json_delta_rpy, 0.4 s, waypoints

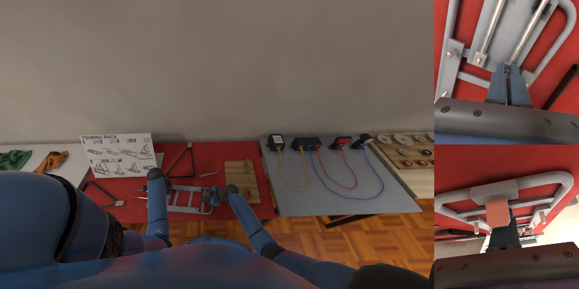R 365 141 24, -6 70 -71, -100 -8 0, 0. L 369 360 34, 0 0 -100, 94 33 0, 9. Base. Camera 102 11 902, 61 10 -78, 17 -99 0

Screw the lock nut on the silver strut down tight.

{"right": {"position": {"x": -0.1, "y": 0.2, "z": -7.1}, "rotation": {"roll": -0.5, "pitch": -0.1, "yaw": -0.1}}, "left": {"position": {"x": 0.9, "y": 0.4, "z": -0.1}, "rotation": {"roll": 0.0, "pitch": 0.0, "yaw": -4.5}, "grip": 0.00}, "base": {"forward": 0.1, "left": -0.2, "turn_left": 0.0}}
